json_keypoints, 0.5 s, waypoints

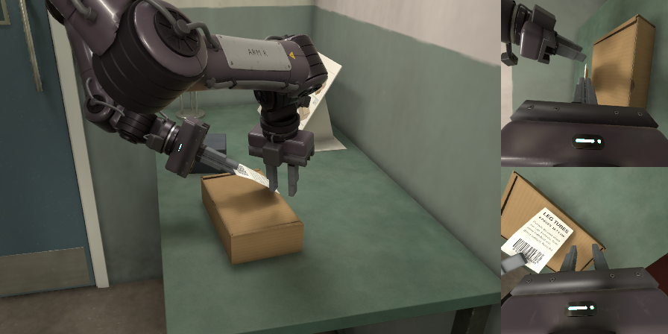R 513 -139 122, 15 11 -98, 59 -80 0, 29. L 445 -49 139, 75 -54 -38, -42 6 -91, 0. Base. Camera 112 -803 532, 40 81 -43, 90 -44 1
{"right": {"points": [495.4, -151.9, 239.9, 498.3, -119.4, 121.9, 527.4, -158.7, 121.9]}, "left": {"points": [355.7, 16.6, 184.6, 441.2, -48.0, 129.7, 449.6, -49.3, 147.9]}, "base": [0.0, 0.0, 0.000]}

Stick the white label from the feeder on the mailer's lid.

{"right": {"points": [495.4, -151.7, 240.0, 498.3, -119.2, 121.9, 527.4, -158.6, 121.9]}, "left": {"points": [341.1, 16.9, 140.4, 428.2, -47.4, 87.8, 436.2, -48.5, 106.3]}, "base": [0.9, 0.6, -0.001]}
